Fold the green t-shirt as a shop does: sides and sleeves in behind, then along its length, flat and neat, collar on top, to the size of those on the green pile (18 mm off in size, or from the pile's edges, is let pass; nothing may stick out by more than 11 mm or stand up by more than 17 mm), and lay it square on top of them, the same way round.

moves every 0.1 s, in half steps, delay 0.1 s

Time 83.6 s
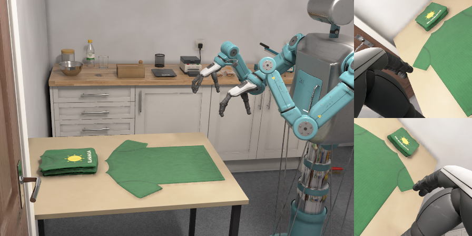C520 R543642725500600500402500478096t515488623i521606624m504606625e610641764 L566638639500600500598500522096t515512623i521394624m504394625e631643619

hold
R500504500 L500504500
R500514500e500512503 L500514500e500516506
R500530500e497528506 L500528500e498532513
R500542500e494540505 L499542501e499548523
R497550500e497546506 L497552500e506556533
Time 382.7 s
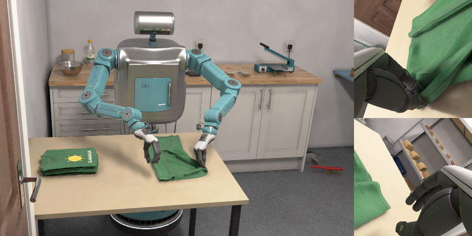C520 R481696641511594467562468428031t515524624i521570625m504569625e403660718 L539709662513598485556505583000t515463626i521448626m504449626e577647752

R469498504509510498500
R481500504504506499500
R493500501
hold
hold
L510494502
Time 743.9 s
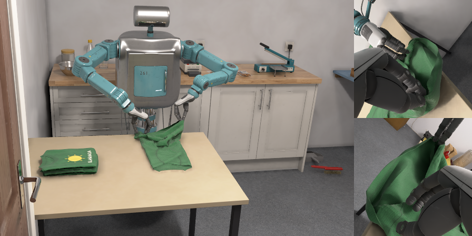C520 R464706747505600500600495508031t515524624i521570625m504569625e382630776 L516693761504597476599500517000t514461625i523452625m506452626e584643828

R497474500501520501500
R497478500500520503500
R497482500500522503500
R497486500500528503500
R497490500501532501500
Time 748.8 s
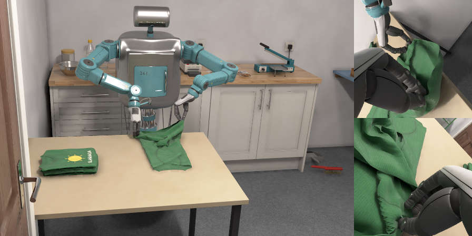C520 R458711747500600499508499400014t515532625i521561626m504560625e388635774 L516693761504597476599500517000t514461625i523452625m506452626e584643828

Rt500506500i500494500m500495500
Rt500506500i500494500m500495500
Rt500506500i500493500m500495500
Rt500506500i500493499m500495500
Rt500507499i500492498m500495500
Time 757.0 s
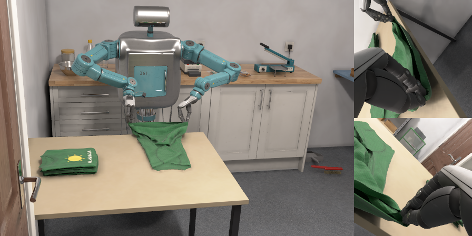C520 R448697756498594466509466406000t512542625i520546624m505551626e384630775 L522698767509594467596500527000t514461625i523452625m506452626e589645838

hold
R500500500
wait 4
R499506499499498499500 L501506501500500503500
R499514499496496498500 L503514500500500506500
R499522499494494497500 L504522499500500508500
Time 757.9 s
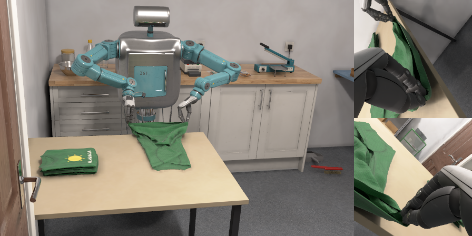C520 R448698756499594465510465407000t512542625i520546624m505551626e383631776 L522699767508594467596501527000t514461625i523452625m506452626e590645839

R500526500494492497500e490526507 L504524499501500510500
R499530501494492497500e484534512 L504526499500500511500
R497530500493492495500e484532512 L503526497500500511500
R499530499495492494500e487528512 L504528499501500510500
R499528499495492494500e487528512 L503526500501500510500
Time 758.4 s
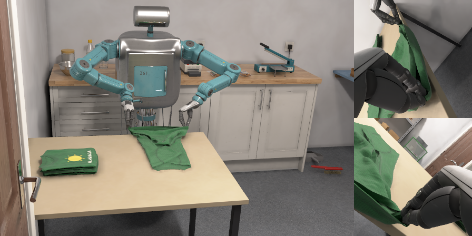C520 R448705755505592460515460410000t512542625i520545624m505551626e380638778 L522706766500595468596509526000t514461625i523452625m506452626e589648841

R500524500494494497500e487526512 L503522500500500508500
R499520501496494498500e488522511 L503518500498500507500
Re493512507 L501510499
hold
R500500500
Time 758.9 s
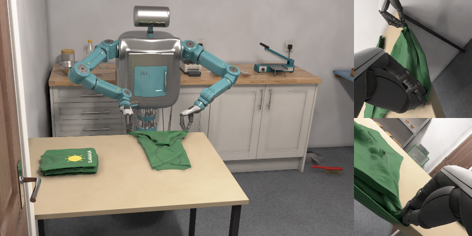C520 R448710755508590457518457412000t512542625i520545624m505551626e378642780 L523710766494594467595515526000t514461625i523452625m506452626e589651842

hold
hold
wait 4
Rt505520492i500492496m500494496 L501500501t503479492i497511495m499506496
R499498499t504505497i501507502m499504499 L504500502t502493497i498499499m499495499
Rt503488499i501519502m499515499 Lt501510499i500482502m499485500
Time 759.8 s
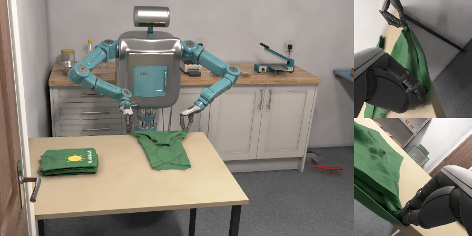C520 R448710755508590458518457412000t512542624i522546624m504553626e378642780 L523710766494594467595515526000t514461625i522451625m505451625e589650843

R497496500t503483500i500519501m500513499 L503498500t501516499i500479500m499482500
R496494501t502480501i500517501m500514500 L503496500t501518500i499482499m499485499
R496492501t500489501i499511500 L504492502t500510500i499491499m500490500
R494486503 L503486506t500503500i499497500
R493480507t500499500m500501500 L500480508
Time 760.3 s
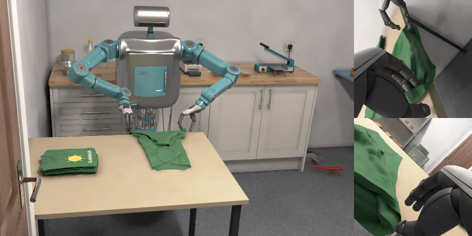C520 R447708756508590458518457412032t515523625i521569626m504571625e376641781 L524708767494594467595515526033t515477624i521429625m504430625e590649843

R491474511 L498474513i500501500
R494472511 L498470513
R495474510503498500500 L497470511504494502500
R500476508504494502500e489476500 L495474510506486503500
R504476507507492502500e490472498 L491474508508480503500
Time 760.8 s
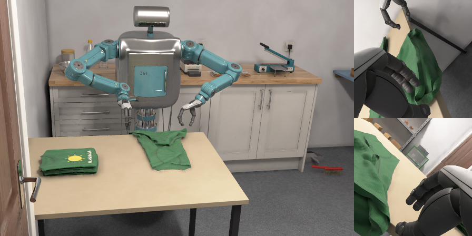C520 R445701758509591459520458411033t515523625i521570626m504571625e372637781 L523701770495595469594515531032t515477624i521430625m504430625e592646846

R508476509507490502500e492472500 L486474508510478505500
R511476509507490502500 L481474506510478505500
R514476509508490503500 L480476505510478505500
R515478508508490503500 L480480505510478505500
R515482505507490502500 L480482502508478506500
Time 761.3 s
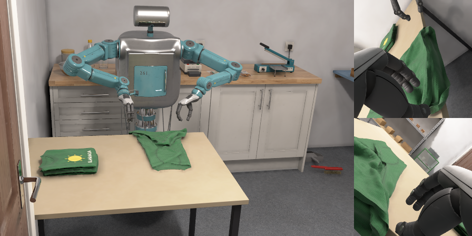C520 R448695761510594466528465411033t515523625i521570626m504571625e371631781 L519695772497597476585515550032t515477624i521430625m504430625e592645845

R517486503507488502500 L482484501505476506500
R517486503507488502500 L482486501505474506500
R517488503506490503500 L483490499503472506500
R517488503506490503500 L483490499503470506500
R518490502504488502500 L483490499503470506500
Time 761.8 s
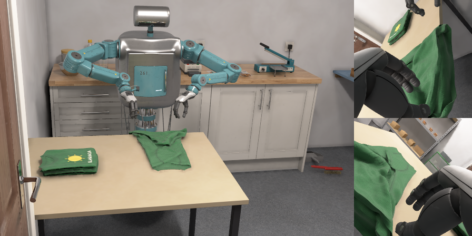C520 R453692762511596473538470412033t515523625i521570626m504571625e372626780 L514692772497598480570517569032t515477624i521430625m504430625e590649843

R518490502504488502500 L483490499501472507500
R520490504504490502500e512480492 L483492499501472507500e488518487
R523490504506490503500 L482492498501470507500e485518484
R521494502506488503500 L482492498501470507500
R521494502504488502500 L482492498500470506500
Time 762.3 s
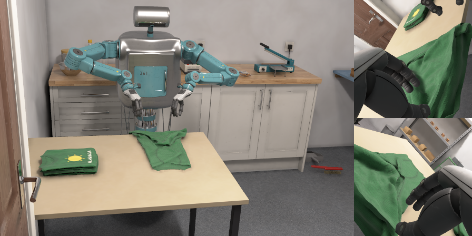C520 R458689763512597478547475415033t515523625i521570626m504571625e374622779 L510689772496598480549519585032t515477624i521430625m504430625e586654840

R523494504504488502500 L482494498501472504500
R525494501506490503500 L480496496503472506500
R524496500506490503500 L480498496501472507500
R525498501504490502500 L482498498500472506500
R515498502 L487498498500482503500
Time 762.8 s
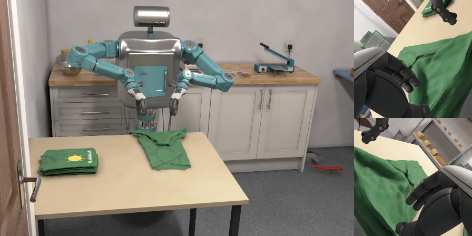C520 R464688763512598483556480419033t515523625i521570626m504571625e378619777 L505688771496598480524520595032t515477624i521430625m504430625e579661835

hold
R500500500500498500500
hold
hold
hold
R504508496504502502500t500496500i500504500m500504500 L500508494503498500500t500504500i500496500m500496500
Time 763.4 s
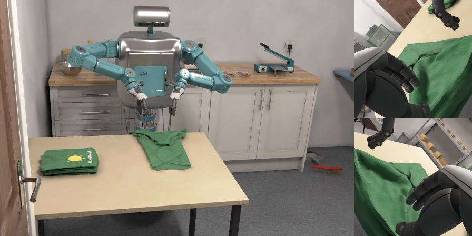C520 R465688763512598483557480420033t515523625i521570626m504571625e378619777 L504688771496598480521520596032t515477624i521430625m504430625e577662834

R509516492506504503500 L499514487507496499500
R512520489507506505500m500503500 L496520481510496499500
R513524488508506506500 L496524481510494499500
R515526486510506507500e533500489 L495526480510494499500
R515528486510508507500e536500489 L498530480511492498500
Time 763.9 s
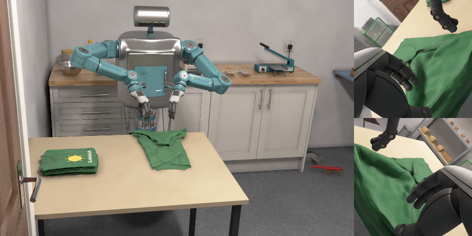C520 R467693761508599489554487417040t515520624i521574626m504575625e385620775 L504693768497599487518513598040t515481624i521426625m504426625e573663830

R512530486511508506500e533504491 L498532480514492498500
R510534488511508506500 L498532483514492498500
R507534490511508506500 L498532486511492498500
R506534492508506506500 L499534490510494499500
R503532494506504503500 L502534493
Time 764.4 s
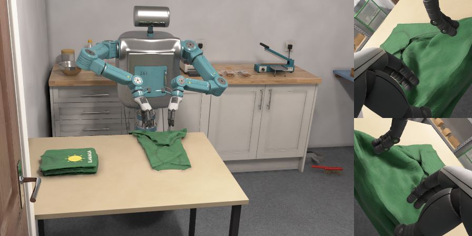C520 R470701758501600499549498413040t515519625i521574626m504575625e392622773 L503701763500600498511502599040t515481624i521426625m504426625e568665827

R502532496 L502532496
R500530497 L500530497
R500528497 L499526499
R499522499e507510499 L501522499e499502501
R500518500 L500518500
